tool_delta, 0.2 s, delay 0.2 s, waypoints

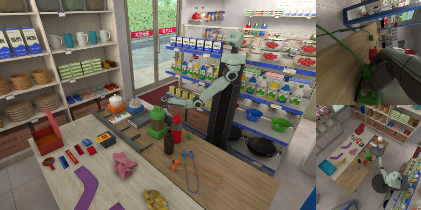R 52 1005 1366, -42 73 -54, 72 -9 -69, 29, tips 19 22 148, 19 90 150, 8 52 86, -13 48 76. Base. Camera 1043, -1 49 87, 100 1 0

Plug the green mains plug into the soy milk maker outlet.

R491520460500500500507t500496500i500505500m500500504r500500504 B500500500
